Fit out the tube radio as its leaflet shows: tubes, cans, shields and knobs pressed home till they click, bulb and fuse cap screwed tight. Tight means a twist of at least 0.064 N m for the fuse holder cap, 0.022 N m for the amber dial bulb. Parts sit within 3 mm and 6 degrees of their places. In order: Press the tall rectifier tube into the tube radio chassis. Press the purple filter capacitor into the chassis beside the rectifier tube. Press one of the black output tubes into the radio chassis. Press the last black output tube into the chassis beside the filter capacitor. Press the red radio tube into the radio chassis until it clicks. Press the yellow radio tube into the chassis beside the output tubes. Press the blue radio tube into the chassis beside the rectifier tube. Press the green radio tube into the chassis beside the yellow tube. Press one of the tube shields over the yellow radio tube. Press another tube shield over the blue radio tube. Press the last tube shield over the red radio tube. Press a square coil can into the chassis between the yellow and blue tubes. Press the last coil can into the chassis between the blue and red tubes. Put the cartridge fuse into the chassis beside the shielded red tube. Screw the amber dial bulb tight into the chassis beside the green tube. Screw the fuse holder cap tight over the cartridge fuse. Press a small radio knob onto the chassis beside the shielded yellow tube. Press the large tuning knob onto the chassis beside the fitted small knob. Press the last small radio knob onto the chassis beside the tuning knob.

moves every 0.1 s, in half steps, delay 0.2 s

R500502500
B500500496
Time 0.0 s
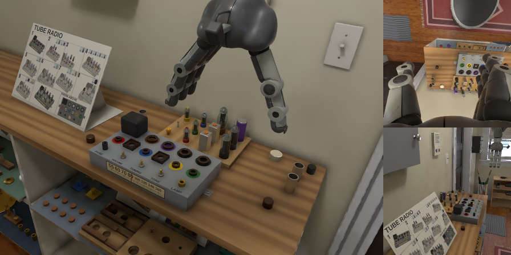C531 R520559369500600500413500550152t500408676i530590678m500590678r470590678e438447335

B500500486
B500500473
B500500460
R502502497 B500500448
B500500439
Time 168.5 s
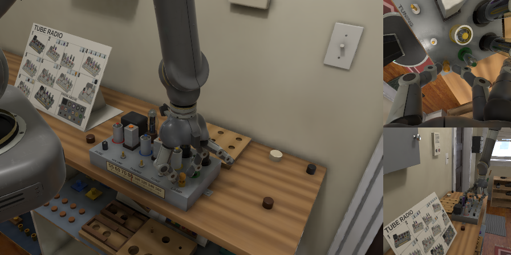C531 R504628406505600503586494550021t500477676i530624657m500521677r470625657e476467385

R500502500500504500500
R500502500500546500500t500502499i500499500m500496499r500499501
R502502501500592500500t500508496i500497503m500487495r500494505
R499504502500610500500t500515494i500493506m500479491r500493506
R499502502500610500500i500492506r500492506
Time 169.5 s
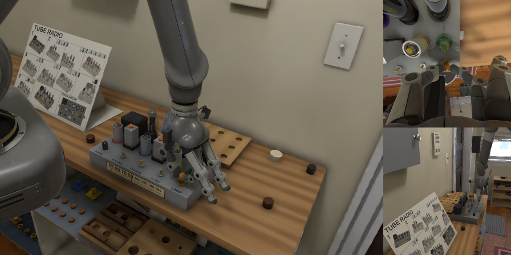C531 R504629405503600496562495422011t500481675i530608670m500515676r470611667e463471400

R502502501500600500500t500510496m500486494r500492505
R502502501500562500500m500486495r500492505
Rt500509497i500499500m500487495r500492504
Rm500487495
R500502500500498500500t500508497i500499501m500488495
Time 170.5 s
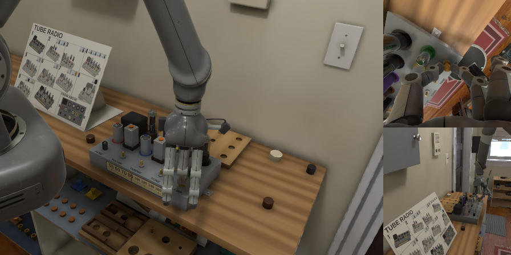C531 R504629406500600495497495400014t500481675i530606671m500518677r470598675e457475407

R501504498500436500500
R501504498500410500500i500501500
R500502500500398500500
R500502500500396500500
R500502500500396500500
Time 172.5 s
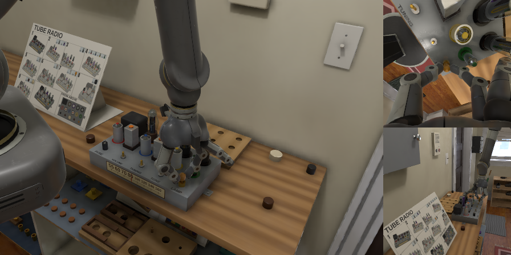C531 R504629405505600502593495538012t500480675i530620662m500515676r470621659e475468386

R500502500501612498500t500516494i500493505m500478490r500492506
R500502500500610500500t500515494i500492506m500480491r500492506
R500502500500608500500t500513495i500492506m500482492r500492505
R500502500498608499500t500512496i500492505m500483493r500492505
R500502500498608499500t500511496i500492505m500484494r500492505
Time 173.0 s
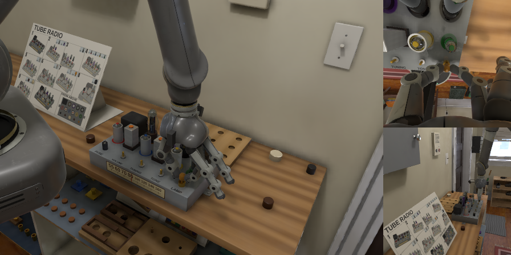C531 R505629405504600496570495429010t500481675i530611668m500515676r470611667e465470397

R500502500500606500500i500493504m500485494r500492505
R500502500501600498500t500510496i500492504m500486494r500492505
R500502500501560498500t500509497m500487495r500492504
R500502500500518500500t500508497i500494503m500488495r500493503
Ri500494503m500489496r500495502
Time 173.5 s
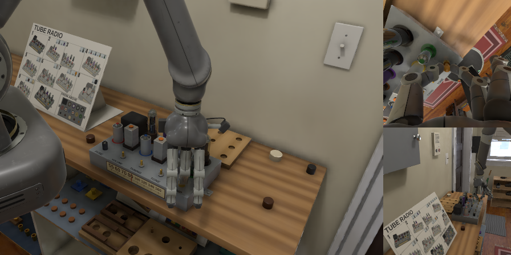C531 R504629405500600495498495400011t500482675i530601673m500516677r470600674e456475407

Rt500507497r500497502
Rt500505498i500497501m500492497r500499501
R500502500500500500500t500502499i500501499m500497499r500501500
Rt500499500i500503498m500501500r500501499
R500502500500488500500t500498500m500502500
R498502499500470500500t500498500
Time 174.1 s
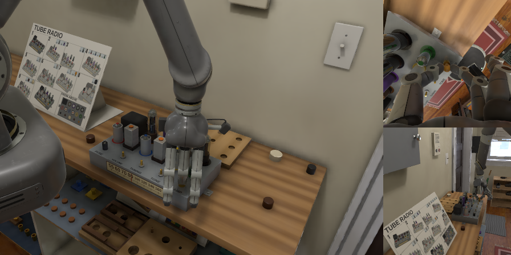C531 R505629405500600495497495400012t500481675i530596676m500517677r470596676e456475408

R499504498500438500500i500501500
R501504498500410500500
R502502501500398500500
R500502500500396500500
R498502499500396500500
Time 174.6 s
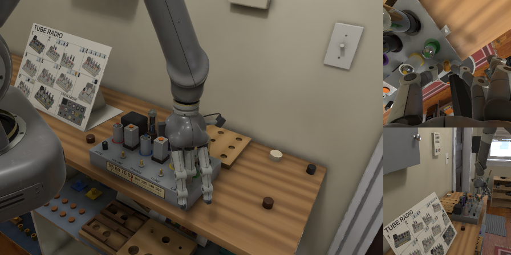C531 R505629405503600495550494414016t500479675i530599674m500518677r470597675e462472401

R499502498500396500500t500499500i500506497m500501500r500507497
R500502500502398501500i500511494r500512494
R500502500501398502500i500514492m500502500r500514492
R501502498499398502500i500515490m500502501r500516490
R501502498500406500500t500499501i500513490r500515490
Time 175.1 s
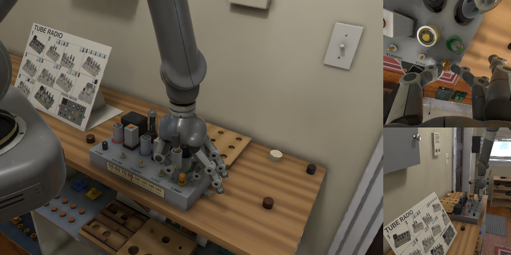C531 R504629406506600501600494507018t500478675i530608670m500519677r470607670e472468390

R500502500500442500500i500511491r500512491
Rr500507494
R499502502500498500500t500499500i500505496
hold
Rt500504500m500496500r500502498
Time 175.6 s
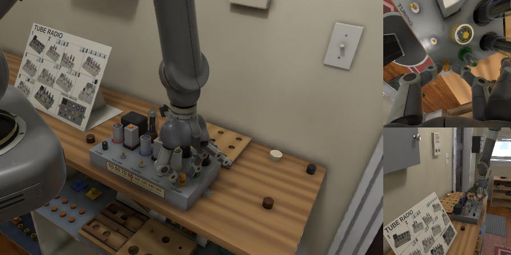C531 R504629405505600503586494550021t500477676i530622659m500521678r470622660e476467385

R501502498500500500500t500507498i500499501m500492497r500500499
R500502500500504500500t500504500i500500499m500497500r500501499
R500502500500546500500t500507497i500498502m500490496r500501499
R500502500500592500500t500510496i500493506m500485494r500497502
R499502502500610500500m500486494r500493506
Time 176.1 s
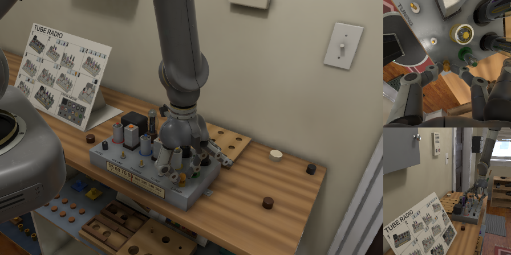C531 R504629405505600502589494545014t500480676i530623658m500517677r470621660e475468387

R500502500500610500500i500492506m500487496r500491507
R500502500500610500500i500492506r500494504
R500502500500610500500i500492506m500488496r500495503
R500502500501608498500t500508497i500492505r500495503
R500502500499608498500t500507498i500492505m500491497r500493504e457510536
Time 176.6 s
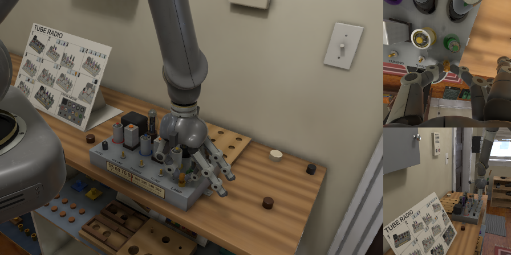C531 R504629405504600497584495445011t500481675i530614666m500515677r470611668e465470398

R500502500498608499500t500506498i500492505m500492497r500492504
R502502501500600500500t500505498i500492505m500493497r500493504
R502502501500562500500i500493504m500494498r500494503
R500502500t500504499i500497501m500495498r500495502
Rm500494498r500497501
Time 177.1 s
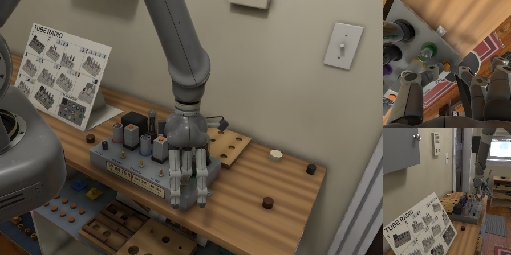C531 R504629405500600495501495400012t500481675i530602673m500516677r470601673e457475407

R500502500i500499500
Rt500503499m500495498
R500502500500502500500t500501499m500498499
R500502500500500500500t500499500i500500501m500501500
R500502500500488500500t500498500i500501500m500502500
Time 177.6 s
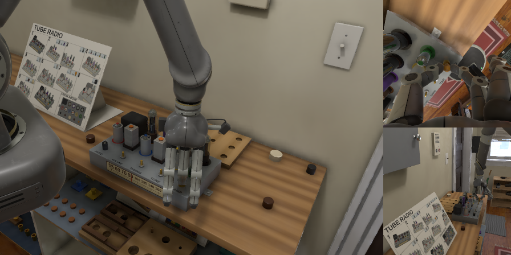C531 R504629405500600494497494400013t500480676i530599674m500516677r470598675e457475408

R500502500500470500500t500497500m500502500
R501504498500438500500
R501504498500410500500m500501500
R500502500500398500500i500509495m500501500r500510495
R500502500502396501500i500515491m500502500r500518489
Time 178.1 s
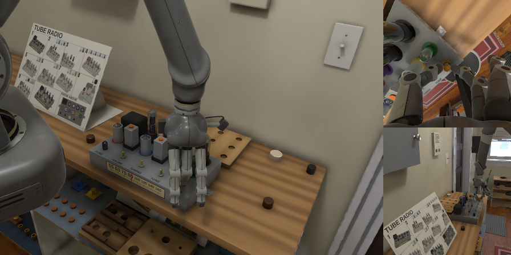C531 R504629405502600494532494405018t500478676i530600674m500519678r470598675e461473403

R500502500502398501500i500519487r500519488
R501502498500398500500i500515488r500516489
R500500500500398500500i500508493r500511492
R498502499499398502500i500507494r500507494
R501502498499398502500
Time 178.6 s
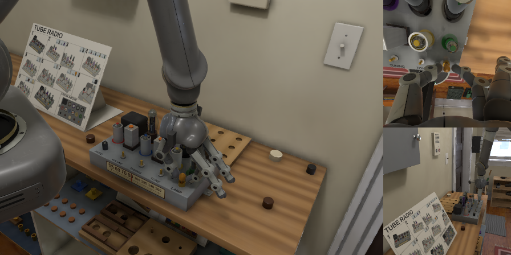C531 R505629406506600499597494477021t500477676i530619662m500521678r470619662e470468392

R501502498502406501500r500502498
R500502500502442501500
R500502500500482500500
hold
hold
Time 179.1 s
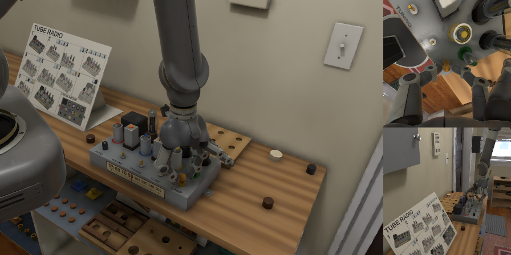C531 R505629406505600503586494551021t500477676i530624657m500521678r470624657e477467385

R501502498500498500500
R501502498500504500500t500508497i500497502m500489496r500497503
R500502500500546500500t500503500i500501500m500498500r500501500
R500502500500592500500t500507498i500499501m500490497r500498501
R499502502500610500500t500515494i500495504m500478490r500496503
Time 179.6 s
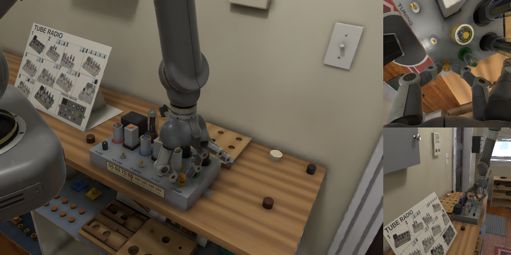C531 R505629405505600502589494545014t500479675i530623658m500517676r470624658e475468387

R499504502500610500500t500521490i500492506m500468483r500492507
R499504502500610500500t500519491i500492506m500473486r500493506
R499502502500608500500t500518493i500492506m500474488r500494504
R502502501500608500500t500517493i500492505m500476489r500495504
R502502501498608499500t500516494i500492505r500495503
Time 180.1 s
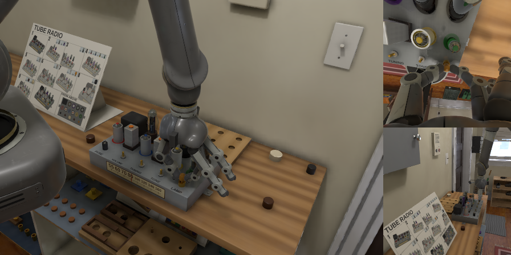C531 R504629405504600497584495445010t500482674i530616664m500515676r470614666e466470398

R502502501499608498500i500492505m500477490r500494504
R502502501499600498500t500515494i500492505m500479490
R502502501500562500500t500513495i500493504m500480491r500495503
R502502501500520500500t500512495i500492504m500481492
Rt500511496i500493504m500482493
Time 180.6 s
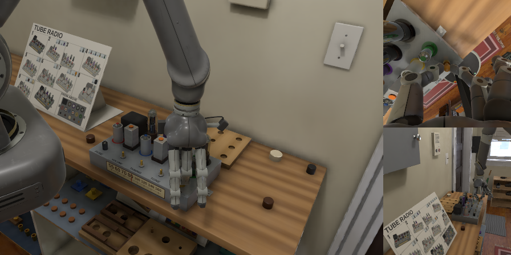C531 R504629405500600495501495400010t500482675i530604671m500515676r470606671e456476408

Rt500510496i500494503m500483493r500498501
Rt500508497i500497502m500487495
R500502500500500500500t500503499i500501499m500495498r500499500
Rt500499500i500504498m500501500r500501499
R500502500500486500500t500498500m500502500
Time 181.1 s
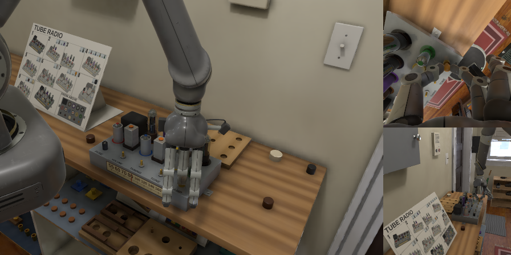C531 R504629405500600495496495400011t500482675i530596675m500516677r470602673e456476408

R501504498500468500500
R501504498500438500500r500501500
R501504498500408500500
R501502498500396500500
R500502500500396500500
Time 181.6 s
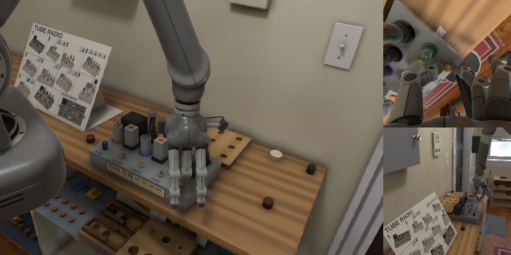C531 R504629405502600495531494405016t500480675i530600674m500518677r470604672e460473404

R498502499500398500500
R499502498499398502500
R501502498501396502500
R502502501502396501500
R501502498500398500500
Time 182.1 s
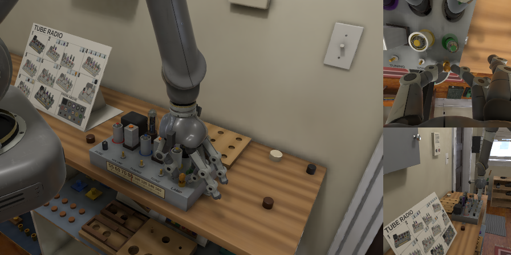C531 R504629406505600499599494486016t500479675i530600674m500518677r470604673e470469393

R501502498500406500500
R500502500500442500500
R500502500499482502500
Rt500501499
hold
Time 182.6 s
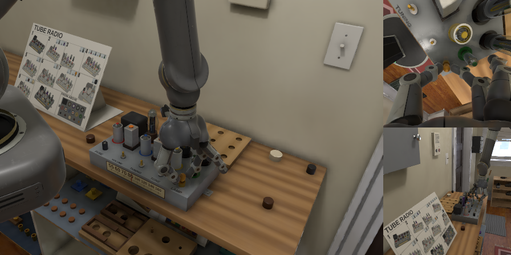C531 R504629405505600503586494551016t500479675i530600674m500518677r470604673e476468386

Rt500498500i500525483m500499501r500521484
R500502500500498500500t500504499i500523485m500494498r500519486
R500502500500504500500t500514495i500514491m500479491r500511492
R500502500500546500500t500524490i500494504m500467482r500495503
R500502500500592500500i500492506r500492506
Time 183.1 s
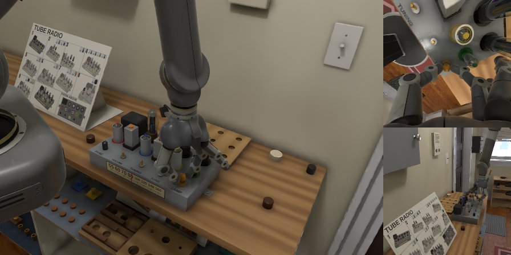C531 R504629406505600503586495551014t500479675i530620661m500516677r470620661e477468386

R500502500501610498500t500521491i500492506m500470485r500492506
R500502500501610498500t500518492i500492505m500473487r500492505
R500502500500610500500t500516493i500492505m500475488r500492505
R500502500500608500500t500515494i500492505m500477490r500492505
R500502500498608499500t500514495i500492505m500479491r500492505
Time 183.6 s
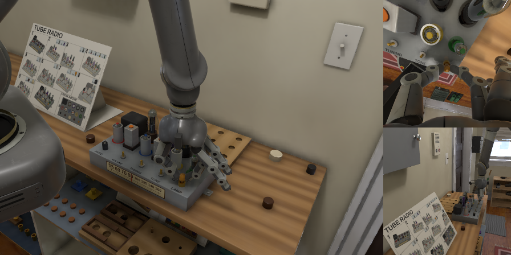C531 R504629405505600498593495464010t500482674i530609669m500515676r470609669e467470396

R500502500498608499500t500513495i500492505m500480491r500492505
R500502500500608500500t500512495i500493503m500481492e458514535
R500502500500600500500t500511496i500496502m500482493
R500502500498560499500t500510496m500484493
R500502500499520498500i500497501m500485494
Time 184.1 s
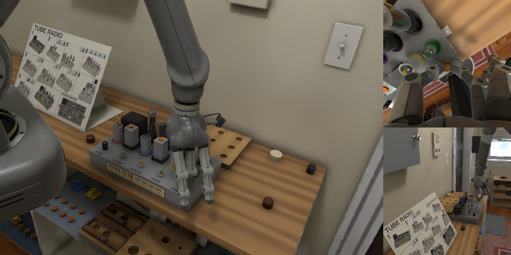C531 R505629405500600495506495400011t500482675i530597675m500516677r470598675e457475407

Rt500509497i500497501
Rt500508497m500487495
Rt500506498m500490496
Rt500502499i500501500m500497499
Rt500499500m500501500
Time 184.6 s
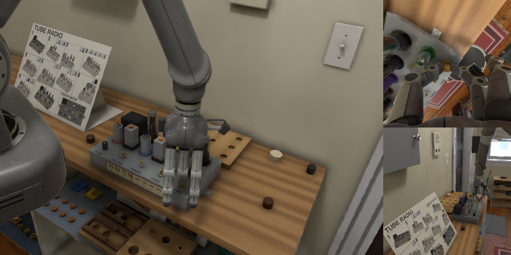C531 R505629405500600494497494400011t500482675i530594676m500516677r470598676e455476409

R500502500500488500500t500498500m500502500
R500502500500470500500
R501504498500438500500
R501504498499410502500
R501502498499398502500
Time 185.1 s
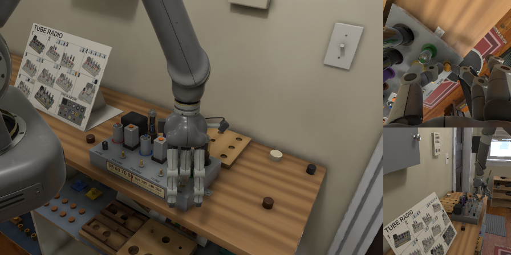C531 R504629406502600495523494403016t500480675i530595676m500519677r470598676e458474406

R500502500502396501500
R498502499502398501500
R499502498500396500500
R501502498500396500500
R500502500500398500500
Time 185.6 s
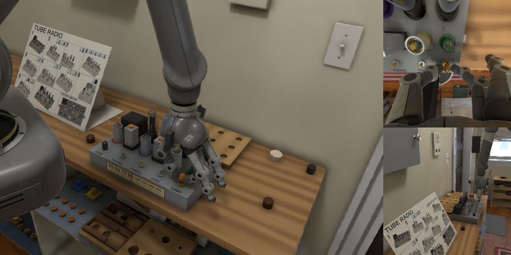C531 R504629405505600498594494467016t500479675i530595676m500518677r470598676e468469395

R501502498499398502500
R501502498499404502500
R502502501502442501500
hold
R500502500500500500500
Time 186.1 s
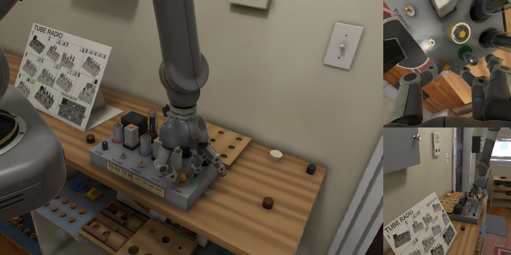C531 R505629405505600503586494550016t500479675i530595676m500518677r470598676e476468386

hold
hold
R500502500500498500500t500498500i500529480m500499501r500527481
R500502500500504500500t500504499i500527482m500494498r500525483
R500502500500546500500t500513495i500518489m500481492r500515489
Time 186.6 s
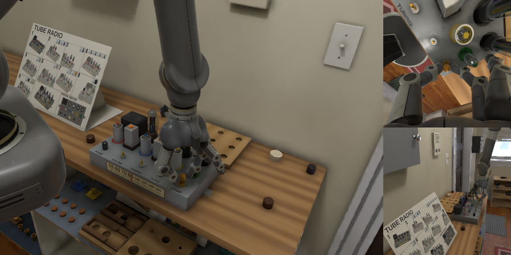C531 R504629405505600503586494551017t500479675i530600674m500518677r470602673e477468385

R500502500500592500500t500522491i500496503m500469484r500497502
R500502500500610500500t500519492i500492506m500474487r500492506
R500502500500610500500t500517493i500492506m500475488r500492506
R500502500500610500500t500516494i500492505m500477490r500492505
R500502500500608500500t500515494i500492505m500479490r500492505
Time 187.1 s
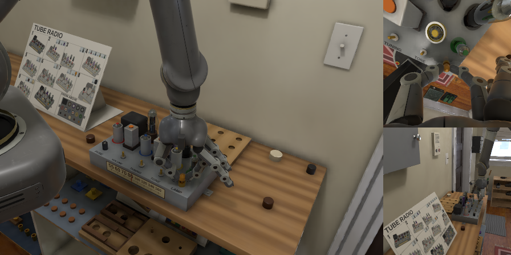C531 R505629405505600499597495474010t500481675i530612667m500515676r470613666e469469394

R500502500498608499500t500514494i500492505m500480491r500492505
R500502500498608499500t500513495i500492505m500481492r500492505
R500502500499608498500t500512495i500492504m500482492r500492505e457514536
R500502500501600498500t500512496m500483493r500494503
R500502500500562500500t500511496
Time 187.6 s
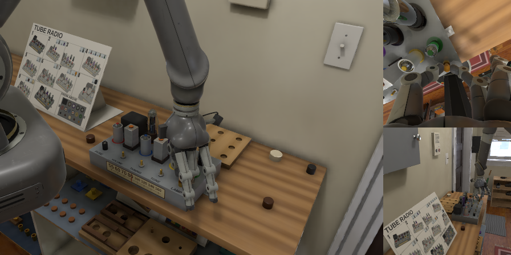C531 R504629405501600495515494401011t500481675i530599675m500515676r470600674e458474406

Ri500497501m500484494
Rt500510496i500497501m500485494r500498501
R500502500m500486494r500497501
R500502500500500500500t500507497i500499500m500490496r500498501
Rt500502499i500501500m500496499r500501500
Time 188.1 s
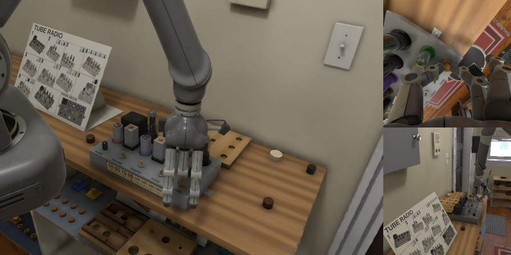C531 R504629405500600494497494400011t500481675i530594676m500516677r470595676e456476408

Rt500499500m500501500r500502499
R500502500500488500500t500498500m500502500
R500502500500470500500t500498500
R501504498500438500500
R501504498500410500500
R500502500500398500500
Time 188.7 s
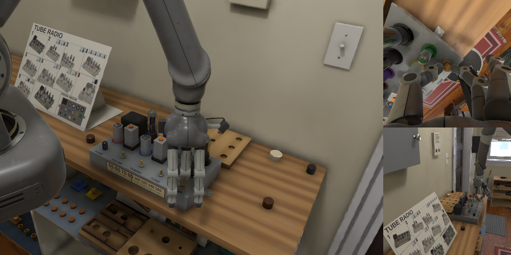C531 R504629405501600494523494403016t500479675i530596676m500518677r470597675e458474406

R500502500502398501500
R500502500502398501500i500502499r500502499
R501502498500396500500i500504498r500504498
R500502500500396500500i500508496m500501500r500508496
R500502500500398500500
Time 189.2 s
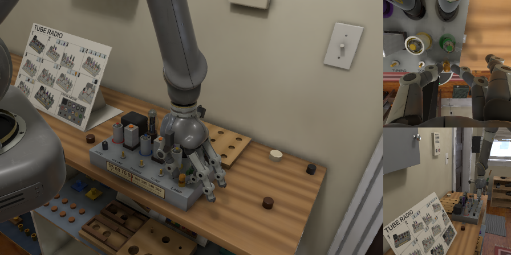C531 R505629406506600499597494477017t500479675i530598675m500518677r470599674e468469395

R501502498499398502500
R501502498499406502500
R500502500502442501500
hold
hold
